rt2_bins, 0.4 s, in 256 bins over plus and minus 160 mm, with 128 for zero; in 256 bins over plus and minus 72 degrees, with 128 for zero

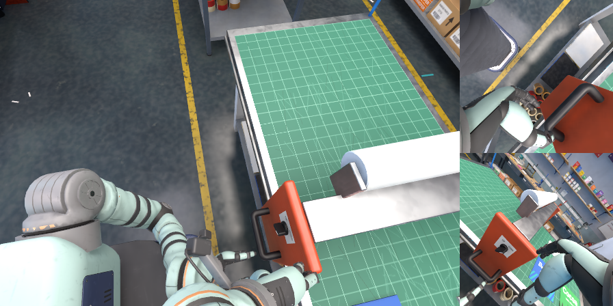R 402 36 1207, 0 0 -100, 100 0 0, 81, tips 13 -10 103, 18 89 104, 3 90 105. L 391 63 955, 97 0 -26, 26 0 97, 50, tips 13 -9 104, 18 -71 104, 3 -74 103. Camera 338 92 1606, 9 38 -92, 98 -19 1

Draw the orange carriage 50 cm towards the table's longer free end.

0 129 128 128 128 128 128 0 128 128 128 128 128 128 128 128 128 102 128 136 128 128 128 115 128 128 128 128 128 128 128 131 129
